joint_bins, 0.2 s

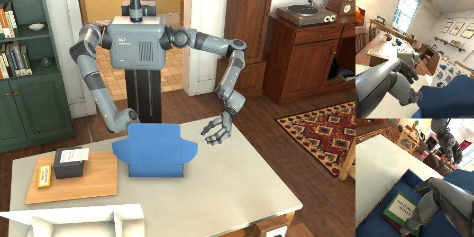R joints 99 19 -133 64 16 33 82, 585 114 878, 1 3 -100, 0 100 3, 96, tips 16 -10 123, 29 102 125, 6 103 125, -18 103 121. L joints 13 82 -23 104 112 -13 40, 636 329 1011, 33 -84 -43, -93 -36 -1, 31, tips 17 -23 123, 26 -71 125, 6 -71 124, -13 -40 66. Torso joints 665. Base. Camera 1665 204 1829, -81 0 -58, 0 100 1

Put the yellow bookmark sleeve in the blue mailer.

140 134 129 138 126 130 135 254 128 128 128 128 128 128 128 128 128 128 128 128 128 128 128 128 128 128 128 84 128 128 128 128 128 128 128 128 128 128 128 128 128 128 128 128
